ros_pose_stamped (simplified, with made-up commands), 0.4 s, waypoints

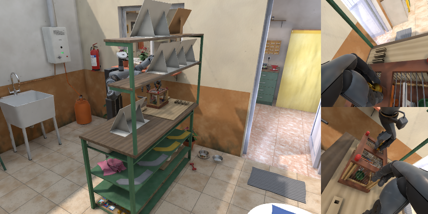R 467 -80 1174, -1 0 -100, 21 98 0, 70, tips 16 3 124, 28 90 125, 6 90 125, -13 40 66. L 475 171 1144, 0 1 -100, -75 -66 -1, 15, tips 17 -29 123, 25 -60 125, 6 -61 124, -14 -42 56. Base. Camera 1816 -1952 1857, -49 80 -36, 85 52 0
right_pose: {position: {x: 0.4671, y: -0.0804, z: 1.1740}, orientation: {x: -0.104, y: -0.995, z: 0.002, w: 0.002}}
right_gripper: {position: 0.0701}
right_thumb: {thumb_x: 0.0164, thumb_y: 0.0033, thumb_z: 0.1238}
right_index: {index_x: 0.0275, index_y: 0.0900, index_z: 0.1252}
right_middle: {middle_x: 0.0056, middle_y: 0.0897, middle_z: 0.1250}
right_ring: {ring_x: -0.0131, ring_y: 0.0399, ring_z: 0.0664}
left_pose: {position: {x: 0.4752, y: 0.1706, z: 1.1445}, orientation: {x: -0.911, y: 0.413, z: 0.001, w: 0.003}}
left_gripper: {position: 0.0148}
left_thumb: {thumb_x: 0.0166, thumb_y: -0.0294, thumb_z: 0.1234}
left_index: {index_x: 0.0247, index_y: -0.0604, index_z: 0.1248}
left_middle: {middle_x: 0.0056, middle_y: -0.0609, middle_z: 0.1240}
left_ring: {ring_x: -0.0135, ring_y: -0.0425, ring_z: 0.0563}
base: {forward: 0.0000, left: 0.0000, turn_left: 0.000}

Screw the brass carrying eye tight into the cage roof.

right_pose: {position: {x: 0.4670, y: -0.0800, z: 1.1740}, orientation: {x: -0.104, y: -0.995, z: 0.003, w: 0.002}}
right_thumb: {thumb_x: 0.0165, thumb_y: 0.0034, thumb_z: 0.1239}
right_index: {index_x: 0.0273, index_y: 0.0903, index_z: 0.1251}
right_middle: {middle_x: 0.0056, middle_y: 0.0899, middle_z: 0.1250}
right_ring: {ring_x: -0.0135, ring_y: 0.0402, ring_z: 0.0658}
left_pose: {position: {x: 0.4739, y: 0.1716, z: 1.1454}, orientation: {x: -0.721, y: 0.693, z: -0.001, w: 0.000}}
left_gripper: {position: 0.0001}
left_thumb: {thumb_x: 0.0182, thumb_y: -0.0478, thumb_z: 0.1174}
left_index: {index_x: 0.0237, index_y: -0.0497, index_z: 0.1210}
left_middle: {middle_x: 0.0056, middle_y: -0.0528, middle_z: 0.1207}
left_ring: {ring_x: -0.0134, ring_y: -0.0421, ring_z: 0.0563}
base: {forward: 0.0000, left: -0.0001, turn_left: 0.000}
